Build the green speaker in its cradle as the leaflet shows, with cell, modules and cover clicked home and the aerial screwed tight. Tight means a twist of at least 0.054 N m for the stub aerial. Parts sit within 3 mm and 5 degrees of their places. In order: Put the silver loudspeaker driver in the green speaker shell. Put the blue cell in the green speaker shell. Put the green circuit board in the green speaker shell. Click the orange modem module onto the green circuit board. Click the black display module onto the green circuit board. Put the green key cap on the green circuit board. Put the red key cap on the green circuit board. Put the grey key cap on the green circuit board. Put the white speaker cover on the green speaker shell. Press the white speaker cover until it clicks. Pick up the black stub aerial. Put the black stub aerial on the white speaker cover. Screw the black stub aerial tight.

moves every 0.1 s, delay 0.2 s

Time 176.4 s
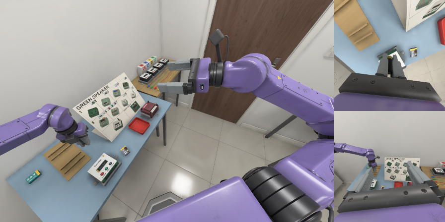C548 R501546331407521530528486595094e625566287 L403634314499600500592501539014e375558238 E481548

L517532493500491500500
L510523496
L505515498
L502509499
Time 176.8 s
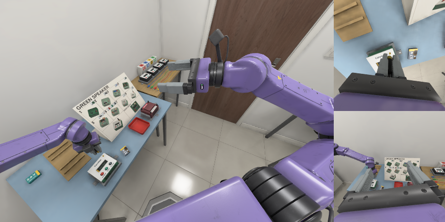C548 R501546331407521530528486595094e625566287 L412647310500600500585500553014e375563241 E481548

hold
hold
hold
hold
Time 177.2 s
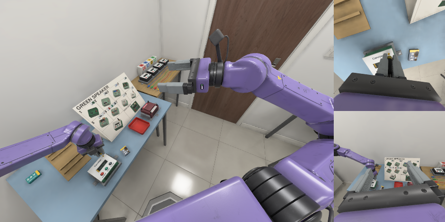C548 R501546331407521530528486595094e625566287 L413651310500600500584500555014e375564242 E481548

L500501499
L500503499500500499500
L499506498
L499508499
L499510499
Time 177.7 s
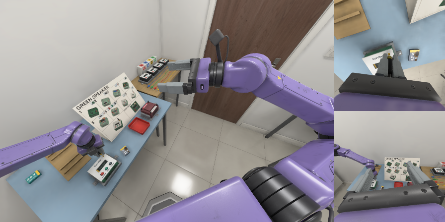C548 R501546331407521530528486595094e625566287 L413651310500600500584500555014e375565242 E481548

L500512499
L500512499
L500512500
L500511500
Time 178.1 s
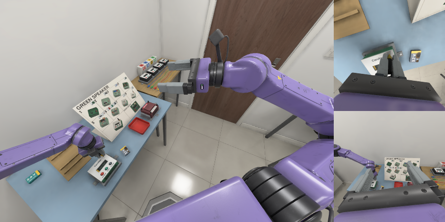C548 R501546331407521530528486595094e625566287 L413654309500600500584500555014e375566242 E481548

L500509500
L500507500
L500505500
hold
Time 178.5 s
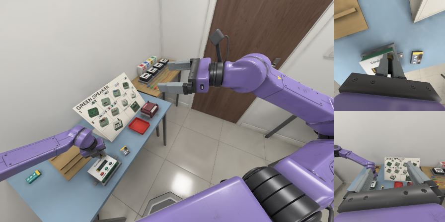C548 R501546331407521530528486595094e625566287 L413658309500600500584500555014e375567243 E481548

hold
hold
L500502500500523500500
L500502500500546500500
L500502500500566500500
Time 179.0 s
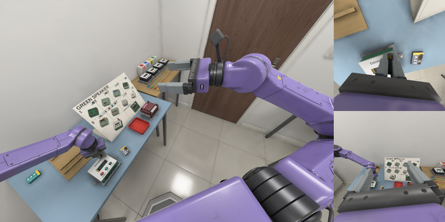C548 R501546331407521530528486595094e625566287 L413658310500600500584500554014e375567244 E481548

L500501500500574500500
L500501500500578500500
L500501500500579500500e501495501
L500501500500579500500
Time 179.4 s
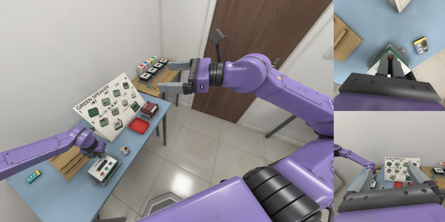C548 R501546331407521530528486595094e625566287 L413658310500600500600500504014e376565244 E481548

L500501500500580500500
L500501500500580500500
L500501500500580500500
L500501500500579500500
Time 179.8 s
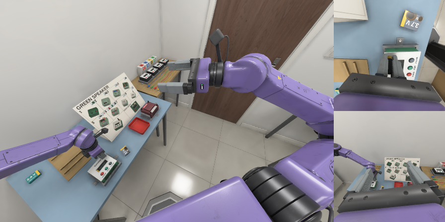C548 R501546331407521530528486595094e625566287 L413658310500600500571500429014e377564245 E481548

L500501499500579500500
L500501499500580500500
L500501499500580500500
L500501499500580500500
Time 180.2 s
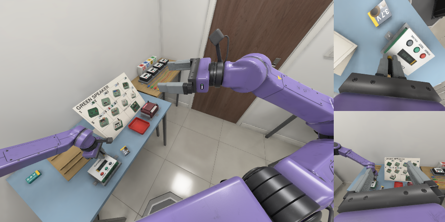C548 R501546331407521530528486595094e625566287 L413658310500600500485500401014e378560246 E481548

L500501499500579500500
L500501499500577500500
L500501499500571500510
L500501499500552500508
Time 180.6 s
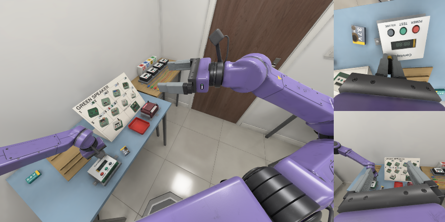C548 R501546331407521530528486595094e625566287 L413658309500600500423500436014e378559247 E481548

hold
hold
hold
hold
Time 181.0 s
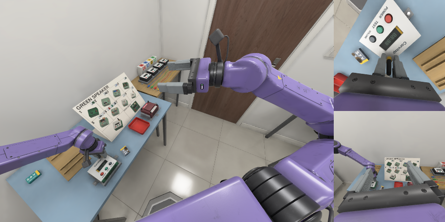C548 R501546331407521530528486595094e625566287 L413659309500600500400500493022e379557248 E481548

hold
hold
L500500500500477500500
L500500500500454500500
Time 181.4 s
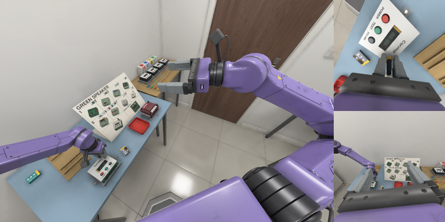C548 R501546331407521530528486595094e625566287 L413658309500600500400500497022e379557248 E481548

L500499500500434500500
L500499500500426500500
L500499500500423500500e496509496
L500500500500422499500
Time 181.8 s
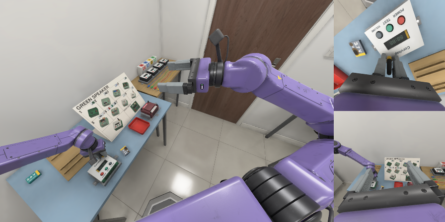C548 R501546331407521530528486595094e625566287 L413658309500600500411500454022e379558247 E481548

L500500500500421499500
L500500500500421500500
L500499500500421500500
L500499500500421500500
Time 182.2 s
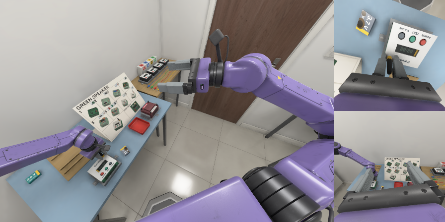C548 R501546331407521530528486595094e625566287 L413658309501600500473500404022e378560246 E481548

L500499500500421500500
L500500499500421500500
L500499500500421500500
L500499500500421500500
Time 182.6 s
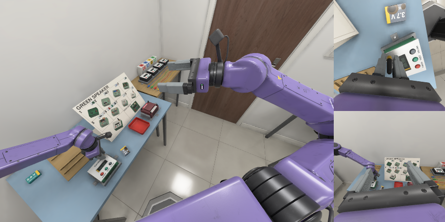C548 R501546331407521530528486595094e625566287 L413658309500600500561500421022e377563245 E481548

L500500500500421499500
L500500500500421500500
L500500500500421500500
L500500500499421500500
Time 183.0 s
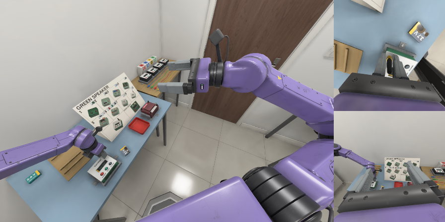C548 R501546331407521530528486595094e625566287 L413658309500600500598500482022e376564244 E481548

L500500500500421500500e496511494
L500500500500421500500
L500500499500421500500
L500500499500421500500
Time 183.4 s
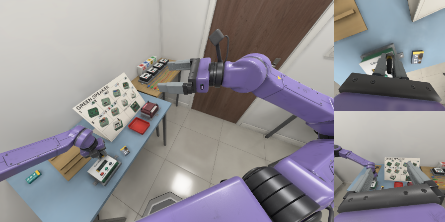C548 R501546331407521530528486595094e625566287 L413658309500600500580500561022e376567243 E481548

L500500500500421500500
L500500500500421500500
L500500500499421500500
L500500500500422500500
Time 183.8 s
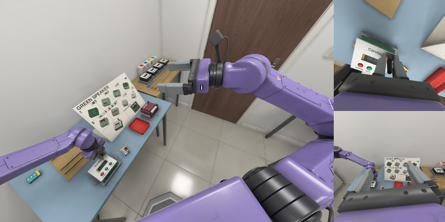C548 R501546331407521530528486595094e625566287 L413658309500600500499500600022e375571242 E481548

L500500500500428499500
L500500500500437500500
L500500500500456500500
L500500500500474500500
